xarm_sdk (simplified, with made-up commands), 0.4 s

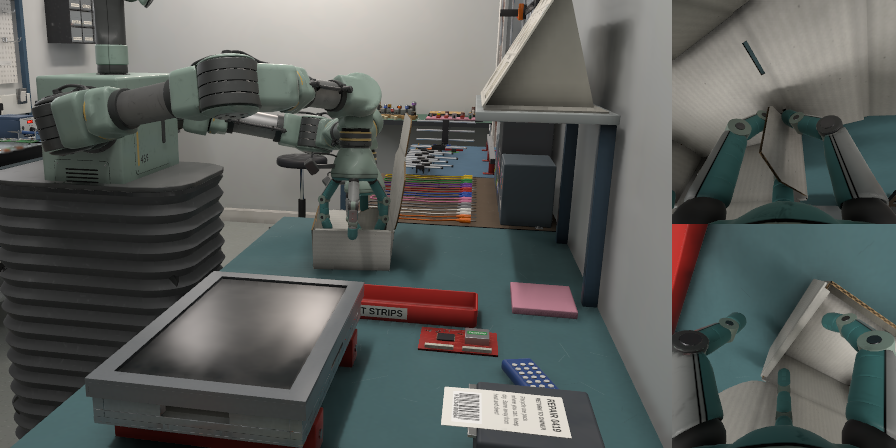R 550 -116 84, 1 -10 -100, -14 98 -10, 94, tips 0 -55 147, 48 28 147, -48 27 147. L 547 95 16, 9 -10 -99, -23 97 -12, 1, tips 0 5 145, 3 -8 145, -8 -7 146. Base. Camera 755 -1368 404, -18 95 -24, 98 19 1
right.set_servo_cartesian([550.5, -115.6, 84.0, -174.4, -0.3, -171.7])
right.set_gripper_position(565)
right.move_thumb(0.0, -55.4, 146.9)
right.move_index(47.8, 27.7, 146.6)
right.move_middle(-47.7, 27.5, 146.6)
left.set_servo_cartesian([546.8, 94.7, 15.9, -173.2, 3.7, -166.4])
left.set_gripper_position(4)
left.move_thumb(0.0, 5.4, 144.6)
left.move_index(3.3, -8.4, 145.2)
left.move_middle(-7.5, -7.4, 145.9)
base.move(0.0, 0.0, 0.0)

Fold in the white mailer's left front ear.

right.set_servo_cartesian([550.4, -115.6, 13.2, -174.4, -0.4, -171.4])
right.set_gripper_position(566)
right.move_thumb(0.0, -55.1, 146.9)
right.move_index(47.8, 28.0, 146.5)
right.move_middle(-47.8, 27.4, 146.5)
left.set_servo_cartesian([543.8, 98.3, -5.3, -174.4, 2.4, -166.2])
left.set_gripper_position(0)
left.move_thumb(0.0, -4.5, 139.4)
left.move_index(-9.1, 5.2, 136.1)
left.move_middle(7.8, 4.3, 136.3)
